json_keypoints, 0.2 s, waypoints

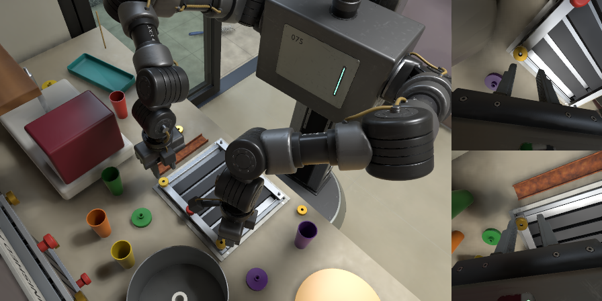R 547 -152 71, 0 0 -100, -98 22 0, 36. L 568 94 71, 2 0 -100, -90 -43 -2, 36. Base. Camera 855 281 886, -46 -35 -82, -64 77 3
{"right": {"points": [546.9, -151.9, 191.0, 574.5, -158.0, 71.0, 519.7, -145.6, 70.9]}, "left": {"points": [565.5, 93.7, 191.1, 543.1, 81.5, 70.5, 593.9, 105.5, 71.8]}, "base": [0.0, 0.0, 0.000]}

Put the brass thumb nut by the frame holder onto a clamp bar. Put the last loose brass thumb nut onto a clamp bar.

{"right": {"points": [512.1, -175.8, 193.4, 539.8, -170.6, 73.5, 484.5, -180.6, 73.4]}, "left": {"points": [522.5, 113.3, 194.0, 502.3, 95.3, 73.8, 546.1, 130.6, 74.3]}, "base": [-0.1, 0.0, 0.000]}
